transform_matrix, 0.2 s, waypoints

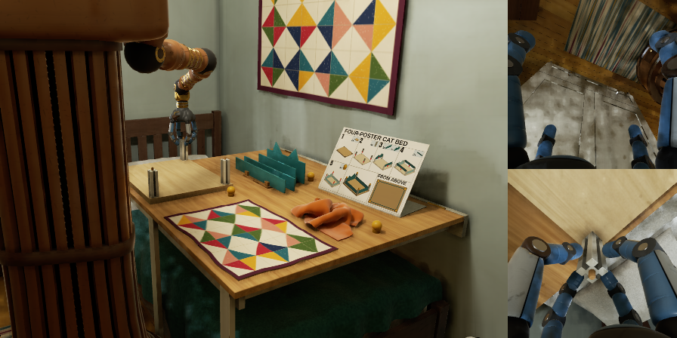R 856 -390 123, 0 0 -100, 94 35 0, 45, tips 0 -33 179, 33 0 179, 0 32 179, -33 0 179. L 664 328 40, 0 0 -100, 0 -100 0, 195, tips 0 110 179, 110 0 179, 0 -110 179, -110 0 179. Base. Camera -1393 -290 645, 94 -20 -29, -20 -98 2
right matrix: -0.354 0.935 -0.001 0.856 0.935 0.354 0.002 -0.390 0.003 -0.001 -1.000 0.123; gripper: 0.045; thumb: 0.000 -0.033 0.179; index: 0.033 0.000 0.179; middle: 0.000 0.032 0.179; ring: -0.033 0.000 0.179
left matrix: 1.000 0.000 0.001 0.664 0.000 -1.000 0.001 0.328 0.001 -0.001 -1.000 0.040; gripper: 0.195; thumb: 0.000 0.110 0.179; index: 0.110 0.000 0.179; middle: 0.000 -0.110 0.179; ring: -0.110 0.000 0.179
base: 0.000 0.000 0.000

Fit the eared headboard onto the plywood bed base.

right matrix: -0.354 0.935 -0.002 0.855 0.935 0.354 0.002 -0.390 0.003 -0.001 -1.000 0.150; gripper: 0.046; thumb: 0.000 -0.032 0.178; middle: 0.000 0.032 0.178
left matrix: 1.000 0.000 0.002 0.664 0.000 -1.000 0.002 0.327 0.002 -0.002 -1.000 0.039
